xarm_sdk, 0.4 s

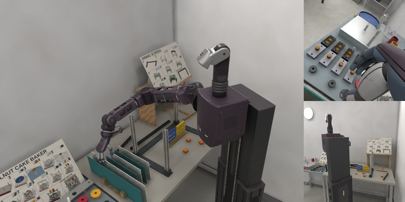R 540 -224 257, -14 19 -97, 83 55 -1, 36, tips 13 15 104, 18 63 105, 3 64 105, -11 64 102, -23 66 91. Base. Camera 603 815 1157, -26 -83 -50, -94 33 -7
arm.set_servo_cartesian([539.6, -224.5, 256.6, -179.4, -13.4, 123.2])
arm.set_gripper_position(383)
arm.move_thumb(12.6, 14.7, 104.2)
arm.move_index(17.9, 63.4, 105.0)
arm.move_middle(3.1, 63.9, 104.5)
arm.move_ring(-10.6, 63.9, 101.8)
arm.move_little(-23.2, 65.9, 91.5)
base.move(0.0, 0.0, 0.0)

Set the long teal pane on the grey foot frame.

arm.set_servo_cartesian([534.0, -249.1, 186.2, -179.0, -10.6, 120.0])
arm.set_gripper_position(382)
arm.move_thumb(12.7, 14.3, 104.1)
arm.move_index(17.9, 63.2, 105.0)
arm.move_ring(-10.6, 64.0, 101.8)
base.move(-0.1, -0.1, 0.0)
